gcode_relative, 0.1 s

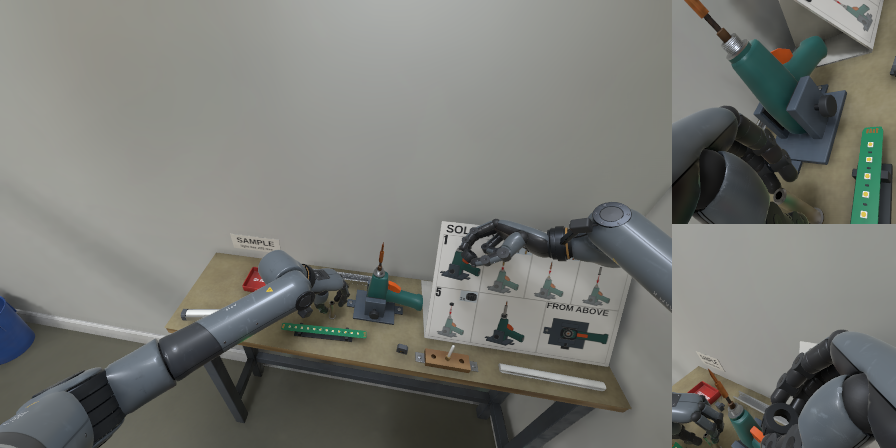R 624 -185 263, -30 76 -58, 93 36 0, 23, tips 17 28 123, 25 67 124, 6 66 124, -14 43 56. L 593 110 59, 5 -4 -100, -70 71 -7, 27, tips 16 -25 123, 25 -69 125, 6 -69 125, -13 -40 66. Base. Camera 134 15 708, 76 14 -63, 18 -98 0

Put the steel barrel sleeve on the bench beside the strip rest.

T1 G91 G1 X0.0 Y0.0 Z0.0 A0.0 B0.0 C0.0 S7.6
T2 G91 G1 X0.1 Y-0.1 Z2.9 A0.0 B0.0 C0.0 S27.1
